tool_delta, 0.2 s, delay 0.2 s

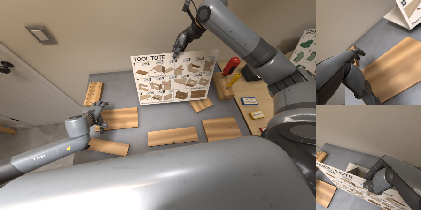R 81 396 477, -44 75 -49, -10 50 86, 0, tips 17 38 123, 24 51 125, 6 53 125, -13 54 120. L -306 638 249, -1 100 0, 12 0 -99, 96, tips 17 37 106, 32 -130 106, 6 -131 107, -21 -131 104. Base. Head -9 62. Camera 698, 0 89 46, 100 0 0

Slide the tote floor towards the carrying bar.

R559546502500500500500t506530486i499482492m500490495r500498499 L500501498500500500500t500501499i500500500m500500500r500501501 B500500500
